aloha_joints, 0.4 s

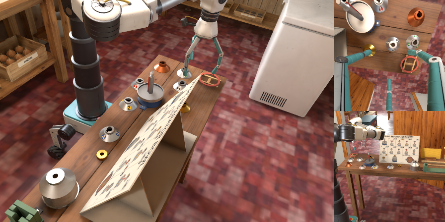R joints 69 28 -72 96 72 -100 -3, 598 -84 132, -1 0 -100, 39 92 -1, 122, tips 0 -67 200, 58 34 200, -58 33 200. Torso joints 466. Base. Camera 750 -942 715, -20 69 -70, 92 38 11
[1.209, 0.483, -1.261, 1.679, 1.264, -1.740, -0.046, 0.69, 0.000, -0.067, 0.200, 0.058, 0.034, 0.200, -0.058, 0.033, 0.200, 0.466, 0.000, 0.000, 0.000]

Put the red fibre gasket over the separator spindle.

[1.203, 0.175, -1.321, 1.294, 1.169, -1.638, 0.004, 0.70, 0.000, -0.066, 0.199, 0.059, 0.034, 0.200, -0.058, 0.033, 0.200, 0.466, 0.000, 0.000, 0.000]
